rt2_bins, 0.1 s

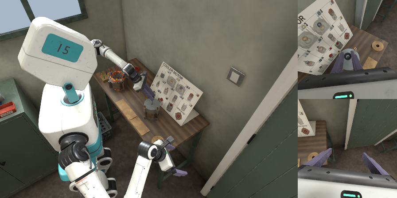R 490 -297 1021, 61 3 -79, 4 -100 0, 128. L 507 188 982, 52 -27 -81, -46 -89 0, 29. Camera 243 -632 1891, 19 65 -73, 96 -28 0

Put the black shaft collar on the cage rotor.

0 128 128 128 128 128 128 0 128 128 125 128 128 128 218
